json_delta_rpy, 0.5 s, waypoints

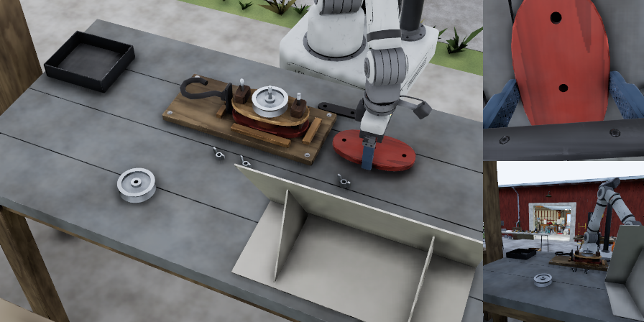R 412 270 851, 0 0 -100, 99 16 0, 93. Base. Camera 1413 615 1932, -56 -39 -73, -53 84 -4

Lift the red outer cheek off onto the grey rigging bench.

{"arm": {"position": {"x": -0.4, "y": -0.4, "z": -16.8}, "rotation": {"roll": 0.1, "pitch": -0.1, "yaw": 0.0}, "grip": 0.73}, "base": {"forward": -0.1, "left": 0.0, "turn_left": 0.0}}
